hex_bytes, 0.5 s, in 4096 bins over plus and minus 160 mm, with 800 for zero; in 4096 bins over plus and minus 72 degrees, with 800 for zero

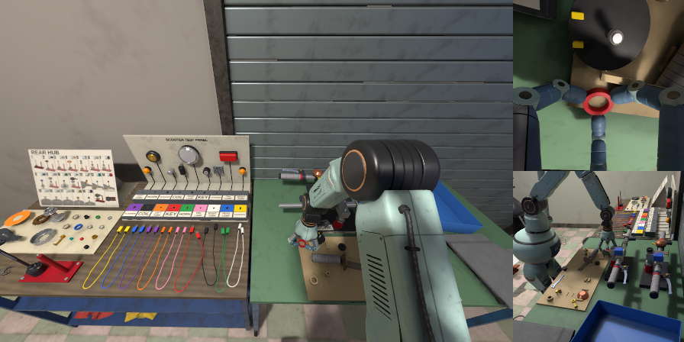R 200 729 374, -3 100 -8, -28 -9 -96, 32, tips 0 -24 132, 20 12 132, -21 12 132. Base. Camera 740, 0 64 77, 100 0 0

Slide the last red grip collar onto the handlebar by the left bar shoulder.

8008067B3800800800E598008177DA7C37E47D383E7D87C5800800800
